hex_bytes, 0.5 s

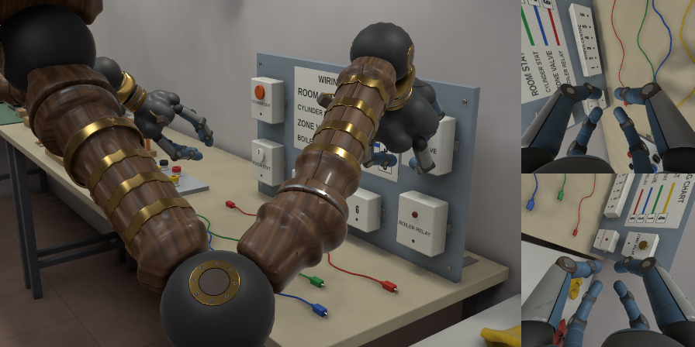R 243 286 1025, 30 66 69, 84 -53 14, 37, tips 0 -28 179, 28 0 178, 0 28 178, -28 0 178. L -153 397 1467, 71 65 27, -18 54 -82, 37, tips 0 28 178, 28 0 179, 0 -28 179, -28 0 179. Base. Camera 632, 0 30 95, 100 1 0

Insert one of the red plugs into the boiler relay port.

806808818800800800CEF8008008008008008008008008008008008007F67F4816800800800CEE800800800800800800800800800800800800B3488F539
